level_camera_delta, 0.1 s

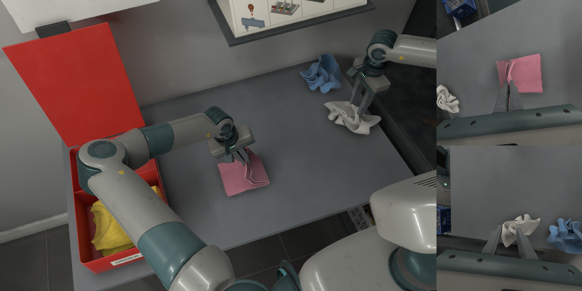R 415 974 782, 0 100 0, -30 0 95, 39. L 33 1036 617, 31 95 9, -92 32 -24, 4. Base. Camera 1126, -5 83 55, 100 6 0

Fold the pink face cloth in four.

R500500500 L476517494504500485496 B500500500
